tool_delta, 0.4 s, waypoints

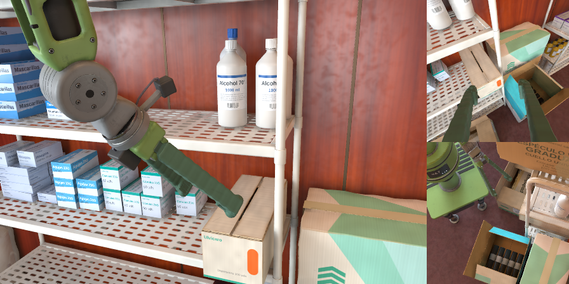R -23 292 587, 47 73 50, 72 0 -69, 106. Camera 1361, -1 30 95, 100 4 0

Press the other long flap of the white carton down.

R497502495499499500533
